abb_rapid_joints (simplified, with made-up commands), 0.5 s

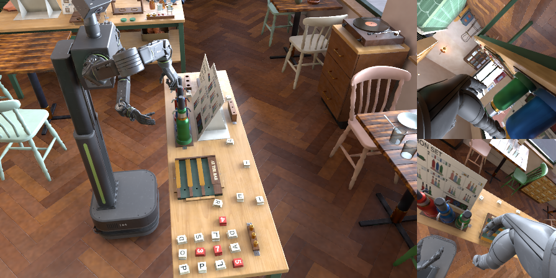R joints 134 46 -124 130 104 -73 91, 372 -146 416, -44 14 -89, 85 -26 -47, 46, tips 13 10 104, 20 69 105, 6 69 105, -9 34 55, -18 33 50. L joints 8 29 -96 99 -98 -60 24, 274 -21 121, 100 2 0, -2 100 0, 81, tips 13 8 104, 18 -87 105, 3 -87 106, -10 -87 102, -23 -85 88. Torso joints 864. Base. Camera 412 -1575 1312, 9 74 -66, 99 -12 -1
T_ROB_R: MoveAbsJ [134.3,46.3,-123.9,130.0,103.8,-72.7,91.0], v10, fine, tool0;
T_ROB_R: g_MoveTo 46.3;
T_ROB_R: Set_thumb [12.6,9.8,104.1];
T_ROB_R: Set_index [20.1,68.6,105.3];
T_ROB_R: Set_middle [5.8,68.8,105.1];
T_ROB_R: Set_ring [-8.5,33.7,55.5];
T_ROB_R: Set_little [-18.2,33.0,49.7];
T_ROB_L: MoveAbsJ [8.0,29.1,-95.8,98.9,-97.6,-59.8,24.4], v10, fine, tool0;
T_ROB_L: g_MoveTo 80.6;
T_ROB_L: Set_thumb [12.5,7.8,104.1];
T_ROB_L: Set_index [17.7,-86.7,105.1];
T_ROB_L: Set_middle [3.1,-86.7,105.7];
T_ROB_L: Set_ring [-10.2,-87.1,101.8];
T_ROB_L: Set_little [-23.4,-84.6,87.6];
Set_torso [864.1];
Set_base [0.0,0.0,0.0];

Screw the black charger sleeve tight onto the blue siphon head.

T_ROB_R: MoveAbsJ [134.2,46.2,-123.8,129.9,103.8,-72.7,91.0], v10, fine, tool0;
T_ROB_R: g_MoveTo 46.2;
T_ROB_R: Set_thumb [12.7,9.9,104.1];
T_ROB_R: Set_index [20.0,68.2,105.3];
T_ROB_R: Set_middle [5.8,69.2,105.1];
T_ROB_R: Set_little [-17.9,33.1,49.2];
T_ROB_L: MoveAbsJ [9.1,15.2,-92.7,86.7,-94.4,-56.1,22.9], v200, fine, tool0;
T_ROB_L: Set_thumb [12.3,7.9,104.2];
T_ROB_L: Set_index [17.8,-86.9,105.0];
T_ROB_L: Set_middle [3.1,-86.9,105.6];
T_ROB_L: Set_little [-23.4,-86.4,86.1];
Set_base [0.0,0.1,0.0];
